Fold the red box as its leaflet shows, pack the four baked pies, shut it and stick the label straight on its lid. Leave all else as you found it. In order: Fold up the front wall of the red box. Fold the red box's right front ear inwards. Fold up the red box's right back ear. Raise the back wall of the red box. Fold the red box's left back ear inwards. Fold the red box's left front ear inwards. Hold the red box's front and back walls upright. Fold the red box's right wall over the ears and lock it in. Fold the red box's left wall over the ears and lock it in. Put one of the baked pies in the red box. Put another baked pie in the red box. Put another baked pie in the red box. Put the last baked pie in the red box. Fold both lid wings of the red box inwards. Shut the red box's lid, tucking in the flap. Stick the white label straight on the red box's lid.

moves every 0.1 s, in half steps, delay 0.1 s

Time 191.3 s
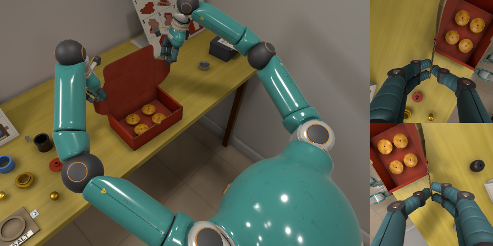C551 R495673461473596498471493595000t500492645i512506646m488508647e576648444 L440672408503596527594506467000t500507645i512493646m488491646e453649327

R499500469492558503500 L531500499503442491500
R498500468492558503500 L530502501503442491500
R495502470492558503500 L531502502503442491500
R495502470490560504500 L531504502504440490500
R495504470493558507500 L530506504507442493500
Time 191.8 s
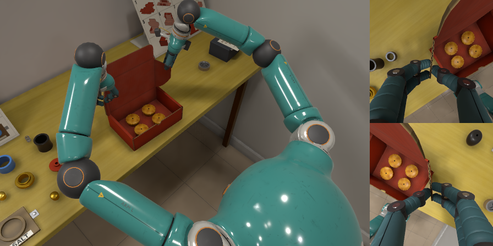C551 R496673453474596507525500597000t500492645i512507646m488507647e580646445 L447673407494596527598500521000t500507645i512492646m488492646e452649324

R492506470496558510500 L530506506510442496500
R491506472496558513500 L530508506513442495500
R492508470498556514500i500491496 L531510505514446497500
R502516469503544520500 L531516496520456502500
R513524469512530525500 L534526485526468511500
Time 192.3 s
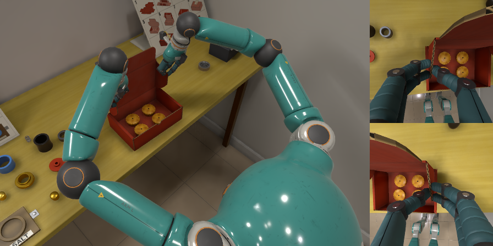C551 R494674446471594519571508570000t500492645i512507646m488507647e580645445 L455674408482594530573492568000t500507645i512493646m488492646e452650324

R526536467522516532500 L536536474533484520500
R532544467531504535500 L536546468536496529500
R532554470536496534500 L530554465536504534500
R531558477539492532500 L526560467533510537500
R528562482539490529500 L520564470531512540500
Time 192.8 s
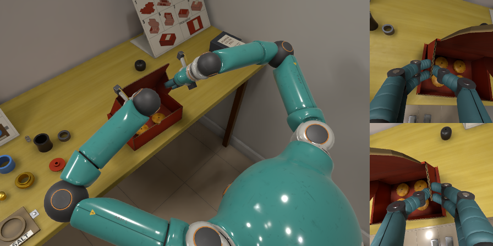C551 R500683437448574543575515564000t500492645i512506645m488507647e594651450 L463683401458574553565485574000t500507645i512493645m488492646e446656311

R521558487537490525500 L516558477525512538500
R511534491522494515500 L510536487515508522500
R503510497507498504500
hold
hold
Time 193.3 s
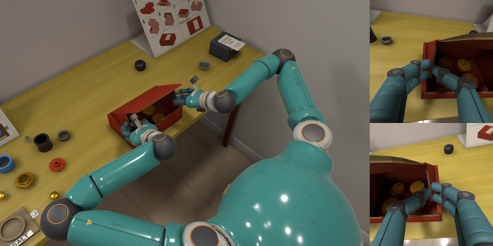C551 R505693434434551555568511572000t500492645i512506645m488508647e599660452 L466693397447550568574489566000t500507645i512493645m488492646e443665306

Rt500511495i500494498m500490496
Rt500503499i500498500m500497499
Rt500499500i500501500m500501500
Rt500498500i500502500m500502500
Rt500497499i500503499m500503499
Rt500496500i500503500m500503500
Rt500497500i500503500
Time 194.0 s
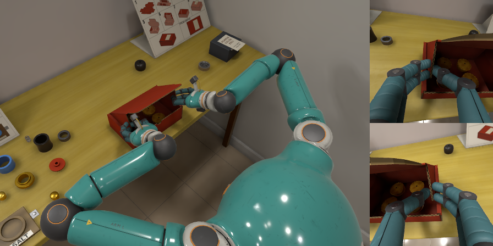C551 R505693434434551555568510572004t500489645i512510646m488511647e599659452 L466693397447550568574489566000t500507645i512493645m488492646e443665306

Rm500501499
hold
Ri500499500m500500499
R503500497
R512496484494500494500
R525490471488502489500m500499500 Li500508497m500512495
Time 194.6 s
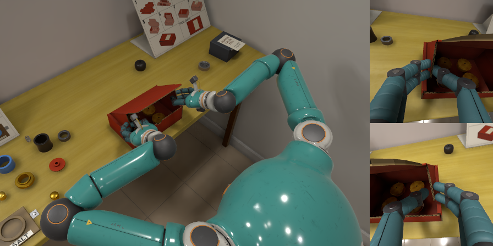C551 R505693434434551555568510572009t500487645i512511646m488514647e599659452 L466693397447551568574489566000t500507645i512493645m488492646e443665306

R529486467488502486500
R530488474488504483500
R538492503490504482500t500499500i500501500e527472498
R546496533491504480500e555476500
R551498545491504480500e566482500
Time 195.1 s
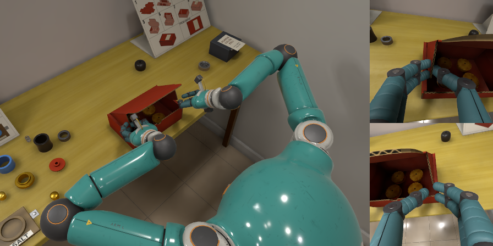C551 R513691428443564551571508570008t500487645i512511646m488513647e600653452 L466693397447551568574489566000t500507645i512493645m488492646e443665306

R548492546487506485500i500501501
R535464533467522494500
R524438518448540503500
R516426507441550504500
R508430500442554500500
